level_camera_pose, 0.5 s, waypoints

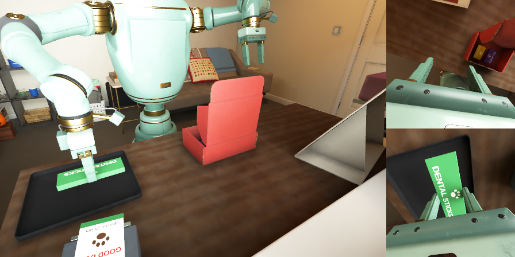R -256 318 402, -1 100 -1, 48 0 -88, 51. L 242 117 828, 15 96 -22, -81 0 -59, 76. Base. Camera 404, 0 45 89, 100 0 0
R436579350499600499548500412051 L560529457515596478419500441076 B500500500

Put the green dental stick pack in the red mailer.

R466573390499600500548501412041 L561529457
